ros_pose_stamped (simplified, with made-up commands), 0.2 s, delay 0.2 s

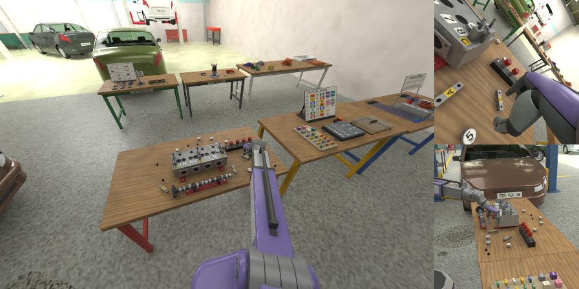R 710 -251 132, 2 -16 -99, 100 8 1, 30, tips 15 14 122, 15 81 123, 6 36 86, -8 31 78, -18 32 70. Base. Camera 38 150 905, 72 -18 -67, -25 -97 0
pose: {position: {x: 0.7103, y: -0.2505, z: 0.1318}, orientation: {x: 0.676, y: 0.732, z: -0.051, w: 0.061}}
gripper: {position: 0.0297}
thumb: {thumb_x: 0.0152, thumb_y: 0.0142, thumb_z: 0.1218}
index: {index_x: 0.0150, index_y: 0.0813, index_z: 0.1231}
middle: {middle_x: 0.0062, middle_y: 0.0365, middle_z: 0.0864}
ring: {ring_x: -0.0083, ring_y: 0.0310, ring_z: 0.0781}
little: {little_x: -0.0179, little_y: 0.0323, little_z: 0.0702}
base: {forward: 0.0000, left: 0.0000, turn_left: 0.000}

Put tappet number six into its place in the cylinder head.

pose: {position: {x: 0.6694, y: -0.3277, z: 0.0822}, orientation: {x: 0.677, y: 0.735, z: -0.011, w: 0.016}}
gripper: {position: 0.0294}
thumb: {thumb_x: 0.0155, thumb_y: 0.0139, thumb_z: 0.1218}
index: {index_x: 0.0154, index_y: 0.0809, index_z: 0.1229}
middle: {middle_x: 0.0062, middle_y: 0.0360, middle_z: 0.0856}
ring: {ring_x: -0.0087, ring_y: 0.0311, ring_z: 0.0772}
little: {little_x: -0.0177, little_y: 0.0327, little_z: 0.0708}
